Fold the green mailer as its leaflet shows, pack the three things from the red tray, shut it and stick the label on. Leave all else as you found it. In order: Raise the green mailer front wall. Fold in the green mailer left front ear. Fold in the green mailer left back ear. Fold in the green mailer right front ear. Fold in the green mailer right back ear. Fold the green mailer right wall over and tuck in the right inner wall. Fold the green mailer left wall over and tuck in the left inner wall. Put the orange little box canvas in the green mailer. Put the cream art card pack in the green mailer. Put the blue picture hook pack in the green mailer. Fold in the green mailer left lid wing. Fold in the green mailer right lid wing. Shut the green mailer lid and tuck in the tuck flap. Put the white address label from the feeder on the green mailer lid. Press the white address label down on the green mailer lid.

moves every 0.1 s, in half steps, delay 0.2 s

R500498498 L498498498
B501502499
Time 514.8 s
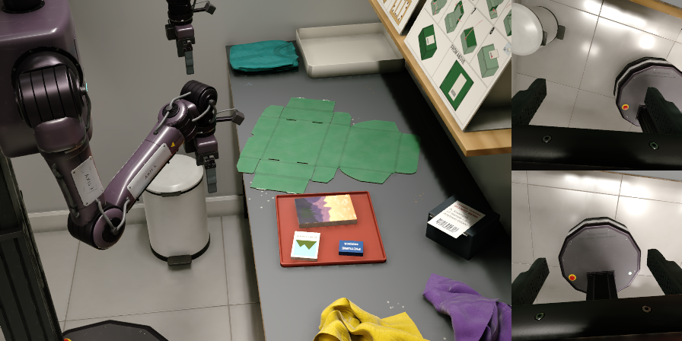C535 R463743584499600500529500404110e413720516 L443722696500600500529500404110e372635693

L499498496 B505509497
R498500498 B510518493
B514526490
B518533487
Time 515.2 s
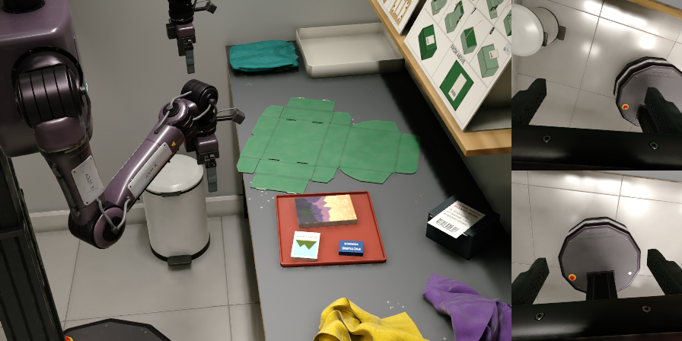C535 R464742585499600500528500404110e413720517 L444721697500600500529500404110e373635694

B522540484
B525545482
B527549480
B529552479
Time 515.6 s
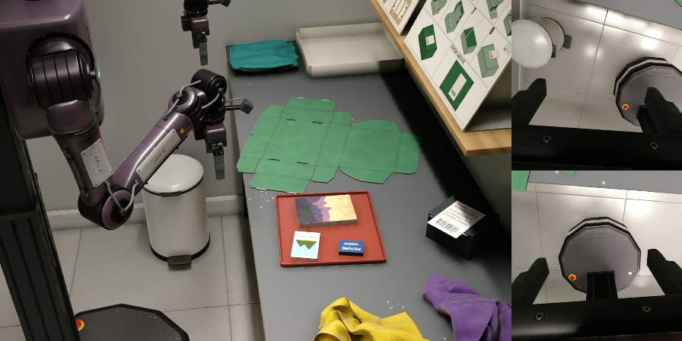C535 R469743600499600500524500403110e415720532 L454722712500600500524500403110e382635710

B530553479
B530553479
B529552479
B528550480
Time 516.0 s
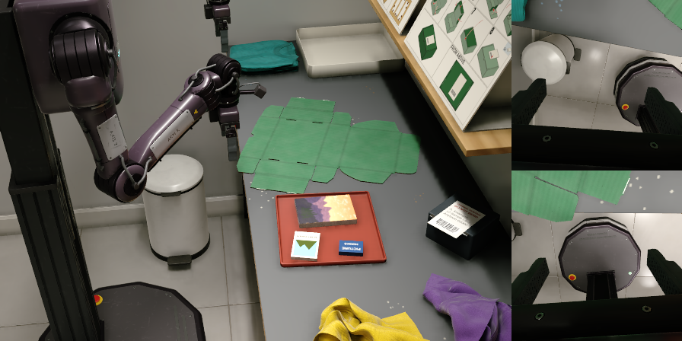C535 R477743620499600500518500402110e419720554 L470722733500600500518500402110e397635734

B525546482
B522540484
B519534486
B515527489
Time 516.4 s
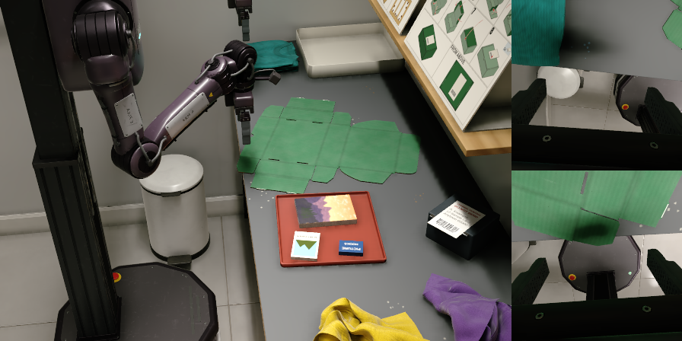C535 R486743637499600500512500401110e424720576 L486722751500600500512500401110e414635757

B510519492
B506511496
hold
hold
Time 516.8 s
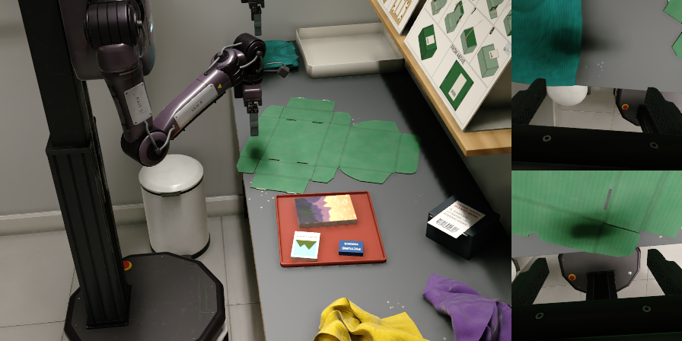C535 R491743646499600500509500400110e427720588 L494722759500600500509500400110e423635770

hold
hold
hold
hold
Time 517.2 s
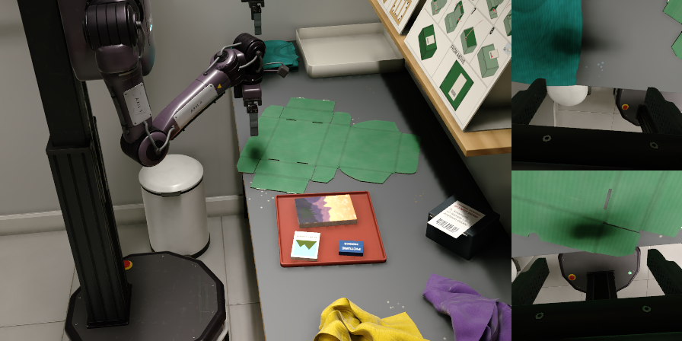C535 R491743645499600500509500400110e427720589 L494722759500600500509500400110e424635771

hold
hold
hold
R498496498 L497496496
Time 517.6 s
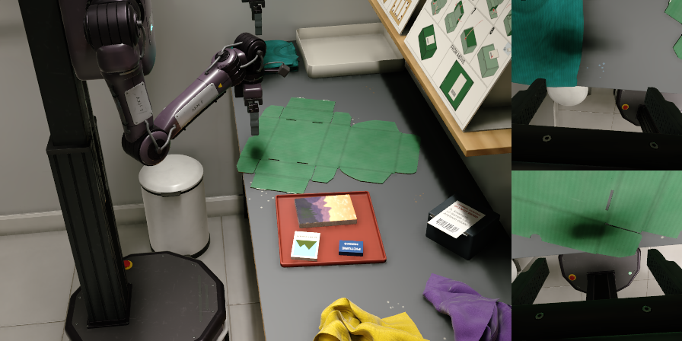C535 R491743646499600500509500400110e428720589 L494722759500600500509500400110e424635771

R500486498e503486504 L498486498e504486499
R500470498e503470504 L498470500e506468499
R498458498e503460504 L498456498e506458499
R496450499e507458505 L497446496e504456499
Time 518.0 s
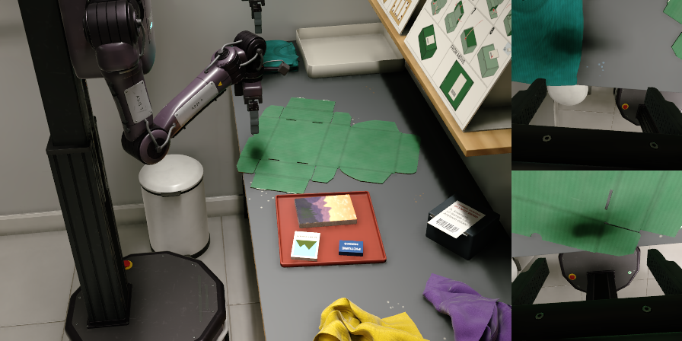C535 R491740646499600500508500400110e428719590 L494720759500600500509500400110e424634771

R498450498e507458505 L497450496e504458499
R500456498e505458503 L497456496e506458499
R500458498e503458504 L498458498e506456499
R498460498e503458504 L498458498e506456499
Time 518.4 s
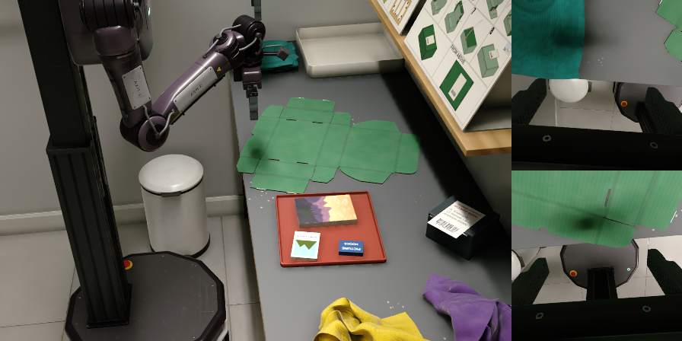C535 R491730646499600500509500400110e428710590 L494709759500600500509500400110e424625771

R497462496e500460502 L498460498e504458499
R497468496e500460500 L497468496e506460499
R498482498e500472500 L497482496e506472499
R498496498 L498494498
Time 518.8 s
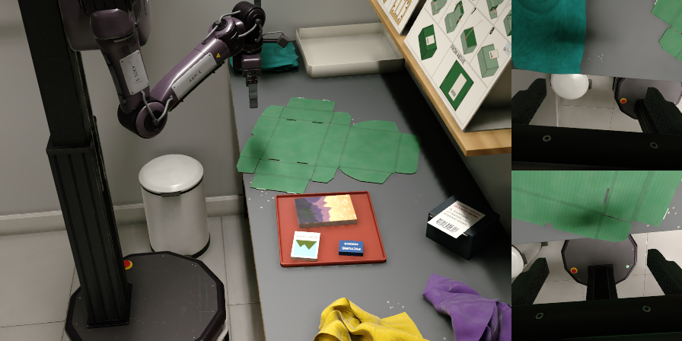C535 R491721646499600500509500400110e428701590 L495701759500600500509500400110e424615771

hold
hold
hold
R517522470503500483460 L521520470500500492460
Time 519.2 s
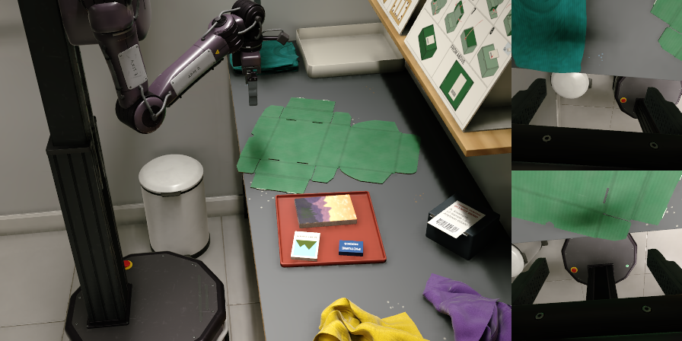C535 R491720646499600500509500400110e428698589 L494700759500600500509500400110e424612771

R536546442504500469460 L545546445503500481460e524516498
R544554429504498465460 L551556434504500479460e532526496
R544552431503498463500 L553556435502500479460e532528496
R545552435505500462500 L553556437502500477460
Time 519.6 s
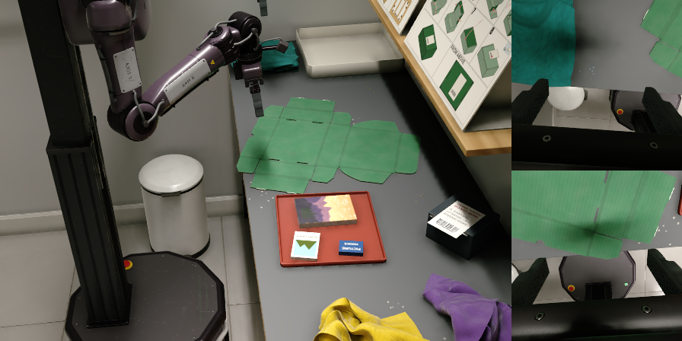C535 R496727638514599501509500400110e424698581 L501706752508600501509500400098e427614770

R543552437505500462460 L552556439502500477460
R541550437505498462460 L554556439502500477460
R540546440504498467460 L553556437502498477460
R523528461502500479460 L553554437502500477464
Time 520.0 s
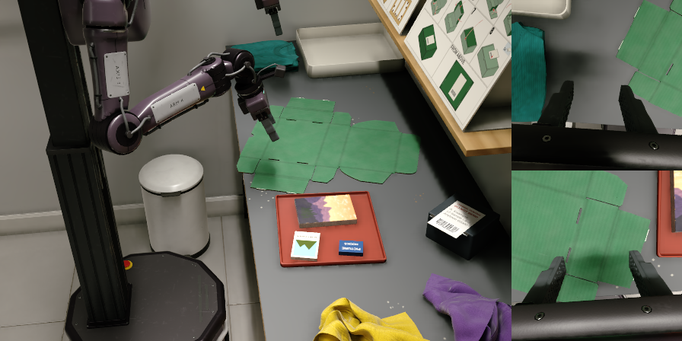C535 R506739624541591504509500400070e419693560 L513719738524597502509500400043e435618768

R505508485500500492460 L551556437502500477500
R498498500 L552556439504500477500e562534462
R498498500500500500460 L552554439502500479500e563534458
R498498500500500500460 L552554439502500479500e560542452
